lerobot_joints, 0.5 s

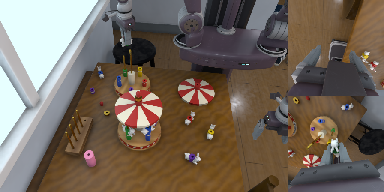R joints 85 10 4 129 0 36 145, 84 -479 237, 0 0 -100, -77 -63 0, 24. L joints -6 31 24 92 0 33 6, 466 144 127, 0 0 -100, 0 -100 0, 94. Torso joints 699. Base. Camera 982 -248 829, -67 -11 -73, -16 99 0
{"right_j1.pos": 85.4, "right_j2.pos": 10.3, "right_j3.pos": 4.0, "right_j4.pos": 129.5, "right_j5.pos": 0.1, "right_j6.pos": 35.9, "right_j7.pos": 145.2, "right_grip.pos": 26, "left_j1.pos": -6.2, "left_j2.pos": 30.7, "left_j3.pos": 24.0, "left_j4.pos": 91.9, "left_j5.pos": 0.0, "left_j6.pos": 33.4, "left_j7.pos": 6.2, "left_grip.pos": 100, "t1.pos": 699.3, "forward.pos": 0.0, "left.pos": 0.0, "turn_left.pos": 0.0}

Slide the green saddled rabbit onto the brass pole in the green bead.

{"right_j1.pos": 81.0, "right_j2.pos": 16.6, "right_j3.pos": 7.1, "right_j4.pos": 126.7, "right_j5.pos": 0.4, "right_j6.pos": 29.4, "right_j7.pos": 145.1, "right_grip.pos": 0, "left_j1.pos": -6.1, "left_j2.pos": 30.7, "left_j3.pos": 24.1, "left_j4.pos": 92.0, "left_j5.pos": 0.0, "left_j6.pos": 33.4, "left_j7.pos": 6.1, "left_grip.pos": 100, "t1.pos": 699.3, "forward.pos": 0.0, "left.pos": 0.0, "turn_left.pos": 0.0}
